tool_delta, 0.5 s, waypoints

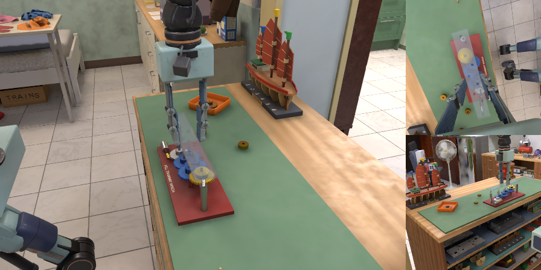R -38 338 581, 0 100 -1, -96 0 -27, 39. Base. Camera 465, -1 51 86, 100 2 0

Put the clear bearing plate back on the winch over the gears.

R499501509499500502491 B500500500
